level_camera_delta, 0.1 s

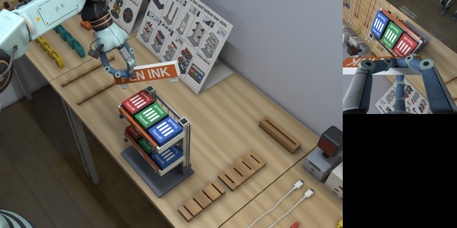R -134 845 814, 37 87 -33, -58 49 65, 16, tips 0 -14 142, 8 -2 139, -22 14 146. Base. Camera 2062, -1 79 62, 100 1 0

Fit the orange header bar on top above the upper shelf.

R526495493519525505485t500506497i485513495m525478483
